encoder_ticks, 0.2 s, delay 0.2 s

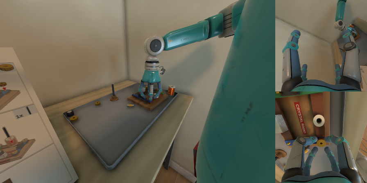R joints 32 90 -46 125 -98 74 98, 332 -413 62, 1 0 -100, -59 80 0, 31, tips 0 -22 123, 22 0 123, 0 22 123, -22 0 123. L joints 61 39 -29 139 -122 50 -74, 339 -20 425, 28 -96 -7, -92 -25 -29, 126, tips 0 73 123, 73 0 123, 0 -73 123, -73 0 123. Torso joints 432. Base. Head -51 24. Camera 134 -72 259, 57 -71 -41, -78 -62 0
2410,3077,1524,3467,932,2888,3161,31,0,-22,123,22,0,123,0,22,123,-22,0,123,2738,2490,1723,3629,659,2616,1207,126,0,73,123,73,0,123,0,-73,123,-73,0,123,432,0,0,2048,1462,2321

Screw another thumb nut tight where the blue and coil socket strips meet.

2423,3083,1505,3468,936,2879,2545,31,0,-23,123,22,0,123,0,21,123,-22,0,123,2737,2490,1723,3630,658,2615,1207,126,0,73,123,73,0,123,0,-73,123,-73,0,123,433,0,0,2048,1464,2320
